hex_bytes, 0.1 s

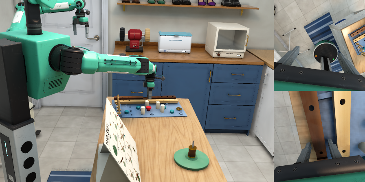R 116 786 1879, 0 100 0, 12 0 -99, 47. L -378 387 2017, 0 100 0, 80 0 -60, 110. Base. Camera 818, 1 37 93, 100 -4 0

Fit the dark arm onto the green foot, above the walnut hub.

80080080080080080091D800800800800800800000800800800
